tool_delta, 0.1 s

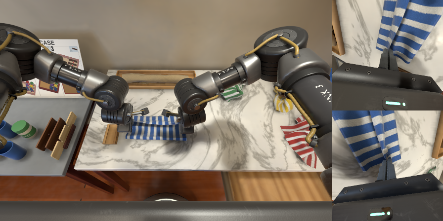R 81 592 356, 0 92 40, 0 -40 92, 2. L -160 593 362, 0 92 40, 1 40 -92, 2. Base. Head 0 54. Camera 1462, 0 81 58, 100 0 0

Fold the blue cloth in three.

R500487504496500500498 L500512505504500500498 B500500500 E501500
